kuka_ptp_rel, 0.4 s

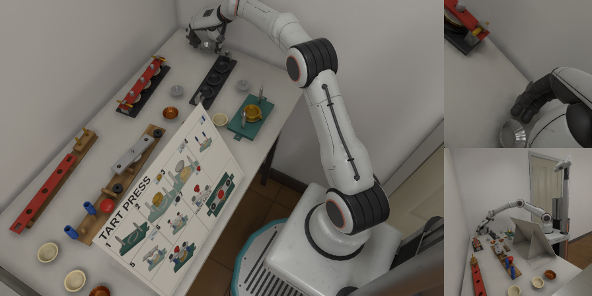R joints 33 51 59 17 44 -73, 787 -394 27, 4 -18 -98, 99 13 2, 67, tips 21 22 176, 33 111 178, 9 111 177, -14 57 94, -30 56 85. Torso joints 455. Base. Camera 152 467 973, 29 -45 -84, -83 -56 2

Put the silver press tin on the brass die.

PTP_REL {A1 -0.02, A2 0.04, A3 0.18, A4 0.19, A5 -0.24, A6 -0.08}
GRIP(67.3)
